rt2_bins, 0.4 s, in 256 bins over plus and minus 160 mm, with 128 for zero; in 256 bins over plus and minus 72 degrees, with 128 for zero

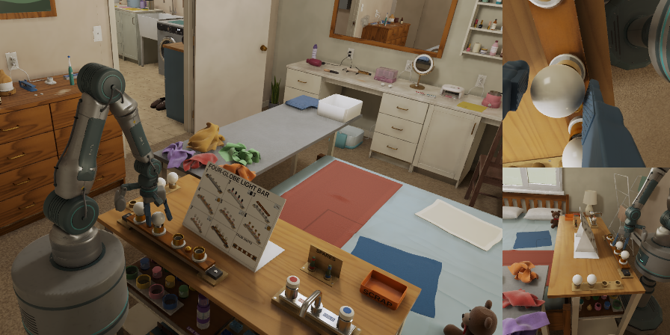R 344 14 904, 1 1 -100, -89 46 0, 65. Base. Camera -485 -1060 1863, 72 52 -46, 62 -78 7

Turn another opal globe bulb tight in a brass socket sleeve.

0 129 108 128 127 128 217 70 128 128 128
